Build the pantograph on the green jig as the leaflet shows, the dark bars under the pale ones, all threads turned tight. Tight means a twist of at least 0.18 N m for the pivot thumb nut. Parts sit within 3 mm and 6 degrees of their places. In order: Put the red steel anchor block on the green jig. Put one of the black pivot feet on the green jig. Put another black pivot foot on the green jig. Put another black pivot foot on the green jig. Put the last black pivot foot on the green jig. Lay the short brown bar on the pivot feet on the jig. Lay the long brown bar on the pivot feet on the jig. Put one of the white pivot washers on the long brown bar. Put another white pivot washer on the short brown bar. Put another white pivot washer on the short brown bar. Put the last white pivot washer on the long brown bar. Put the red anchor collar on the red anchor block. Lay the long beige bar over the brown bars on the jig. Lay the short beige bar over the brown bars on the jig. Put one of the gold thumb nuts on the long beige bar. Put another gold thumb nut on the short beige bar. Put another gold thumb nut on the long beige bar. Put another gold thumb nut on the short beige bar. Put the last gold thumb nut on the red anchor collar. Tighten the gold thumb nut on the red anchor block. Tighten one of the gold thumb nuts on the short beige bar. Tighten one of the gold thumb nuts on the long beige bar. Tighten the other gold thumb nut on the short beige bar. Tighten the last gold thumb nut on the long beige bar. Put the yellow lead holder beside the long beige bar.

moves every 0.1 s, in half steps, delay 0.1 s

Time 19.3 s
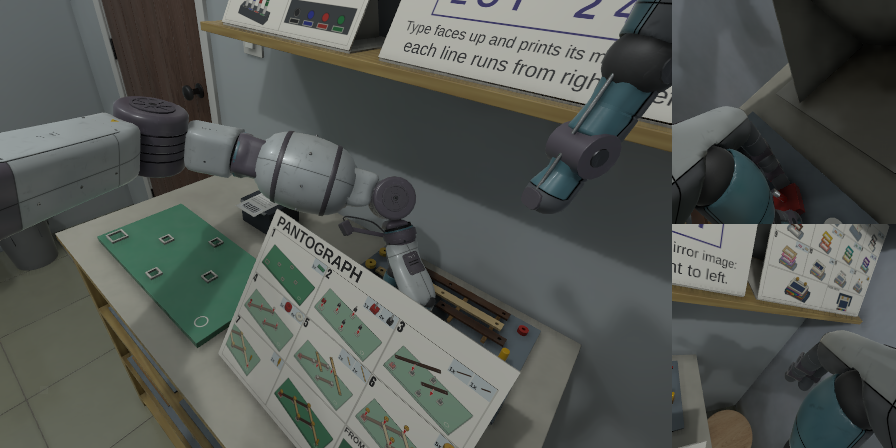C535 R549521296500600500600500507119t521486652i530630654m506630655e565495192 L542645374500600500450500587011t521465653i523419655m508447590e424566404

Lm500500496
Lm500500496
L498500500
L499488502m500500496
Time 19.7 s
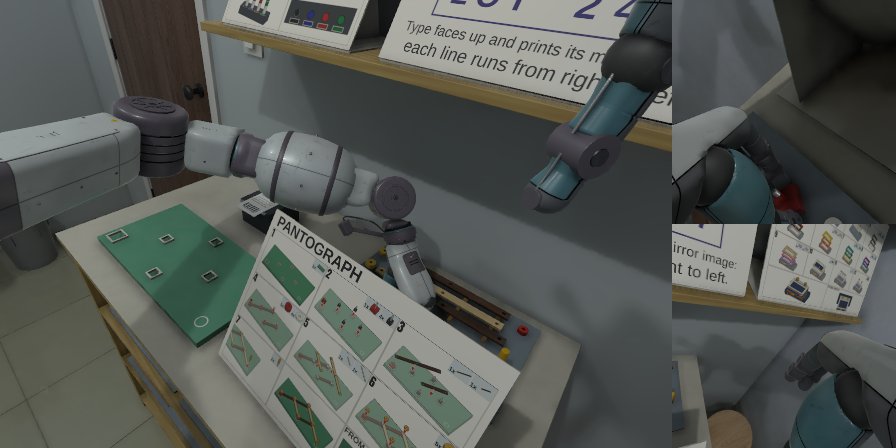C535 R549521296500600500600500507119t521486652i530630654m506630655e565495192 L542645374500600500450500587011t522465653i524419655m508446584e424566404

L493472506
L475456516500498500500m500499497
L451452530500496500500e448468514
L423454549500494500500
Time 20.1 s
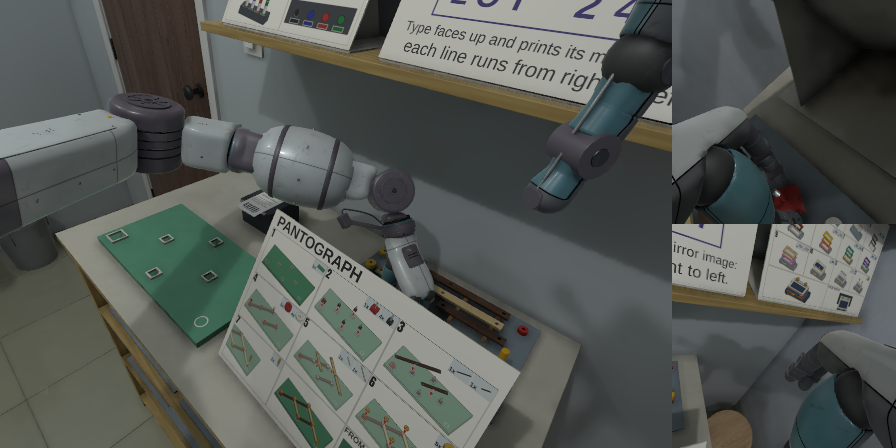C535 R549521296500600500600500507119t521486652i530630654m506630655e565495192 L540640375500600500450500587012t522465653i524419655m508446580e421564405

L403460561500494500500m500499499
L392470566498494500500e389482509
L390474566498492500500e388482503
L388480565499492502500e387482497
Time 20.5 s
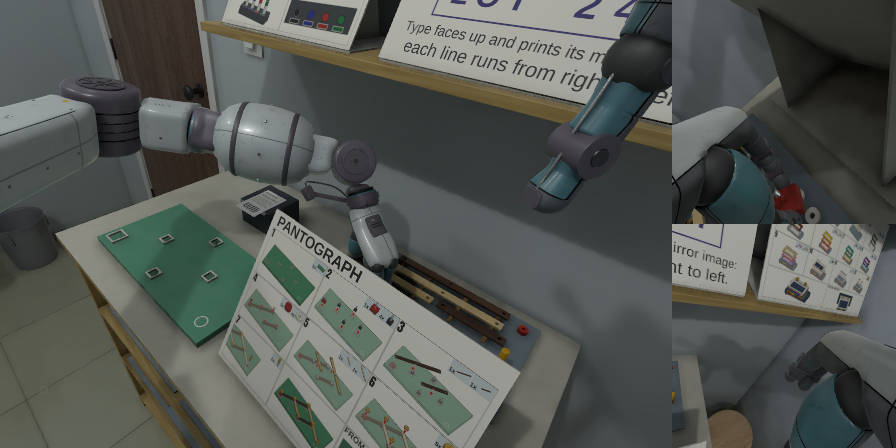C535 R549521296500600500600500507119t521486652i530630654m506630655e565495192 L522632386501600500446500584012t522465653i524419655m508445579e401558408

L385486563499490502500e391486492
L386490559499490502500
L384492558500490502500
L381498554500490502500
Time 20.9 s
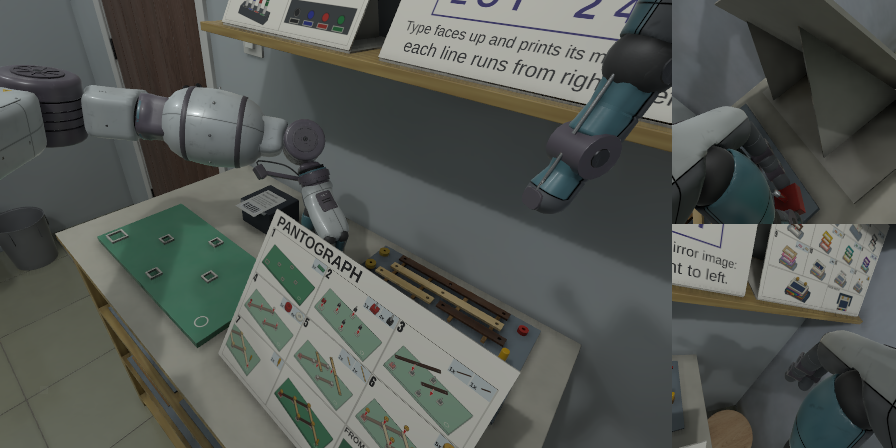C535 R549521296500600500600500507119t521486652i530630654m506630655e565495192 L499629399500600500440500580012t522465653i524419655m508444579e378555406

L381500554499488502500
L380504550499488502500
L380506548500488502500
L379508544500490500500
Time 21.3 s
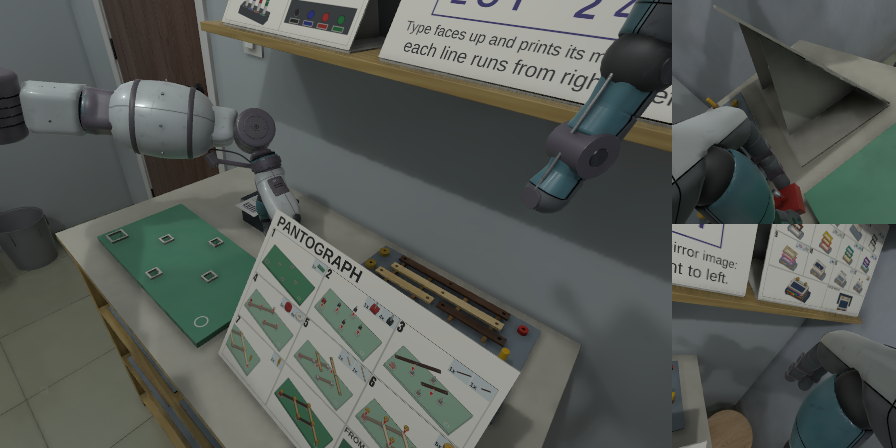C535 R549521296500600500600500507119t521486652i530630654m506630655e565495192 L474629411500600500434500575012t522465653i524419655m508444579e356554401

L378508542498490500500
L376510541499490502500
L376510539500490502500
Re500500500 L377510537500490502500e428488453
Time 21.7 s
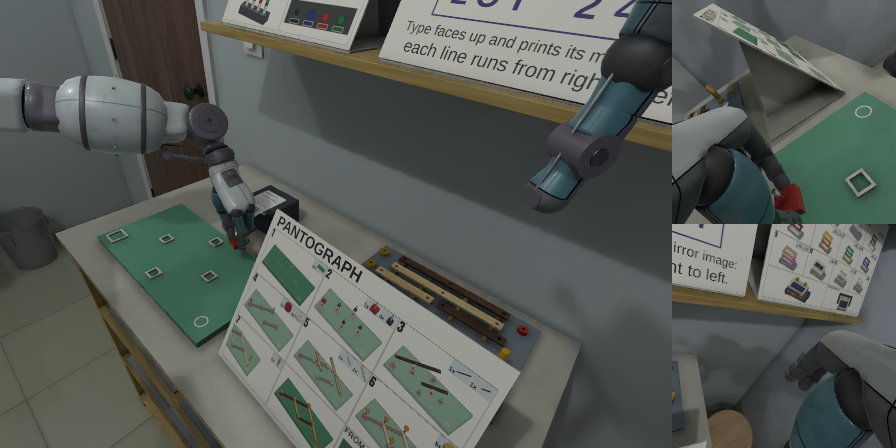C535 R549521296500600500600500507119t521486652i530630654m506630655e565495192 L449631419500600499429501570012t522465653i524419655m508444579e338550392

L377512535500492502500
L376512533500492500500
L374512533500494502500
L374510531499494502500t502491498i500509498
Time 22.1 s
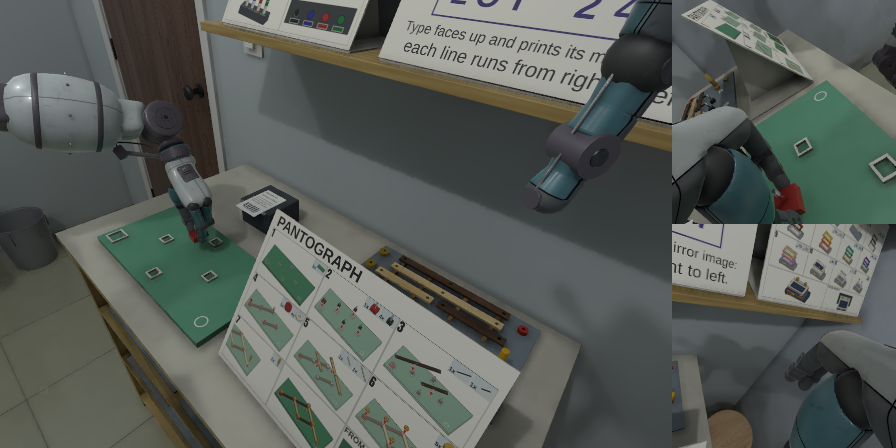C535 R549521296500600500600500507119t521486652i530630654m506630655e565495192 L424633427500600500424500565012t522465653i524419655m508444579e323547382

L376510531499494502500e456492459
L373510529e458496458
L375510529500496502500
L381510525500496502500
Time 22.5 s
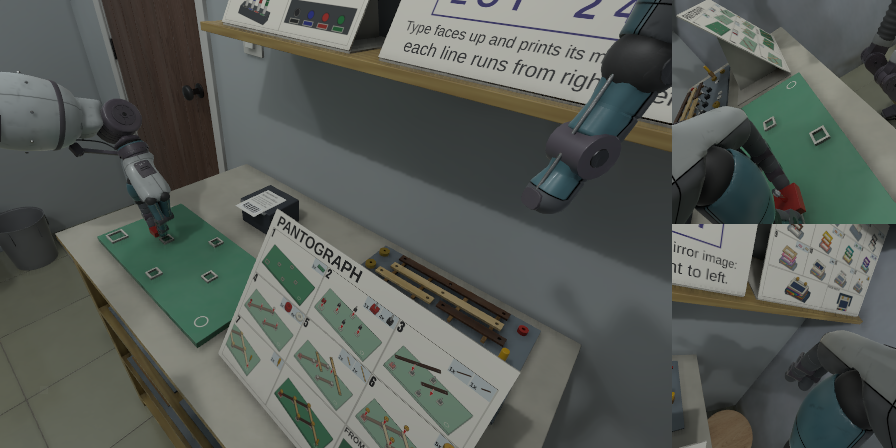C535 R549521296500600500600500507119t521486652i530630654m506630655e565495192 L397635433500600499422500562012t523465653i523419655m508444579e313545373

L393508525
L416506519500498502500
L443504513
L473500506
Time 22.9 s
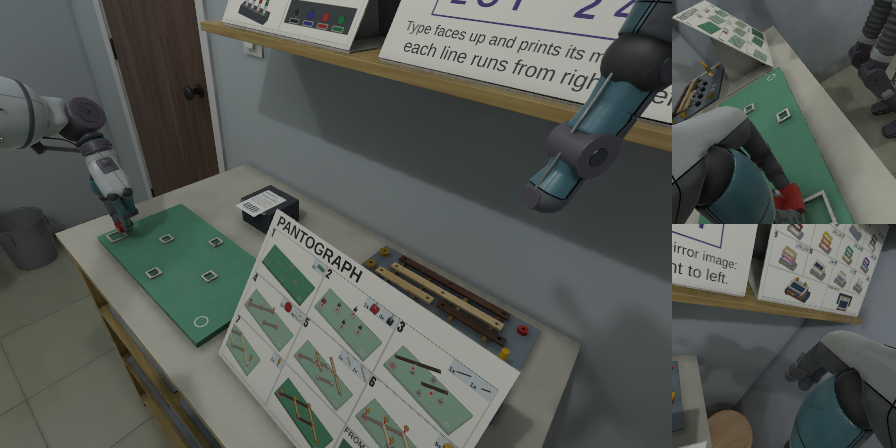C535 R549521296500600500600500507119t521486652i530630654m506630655e565495192 L377637438500600500421500561012t523465653i523419655m508444579e308544367

hold
hold
L502500500
L501502498
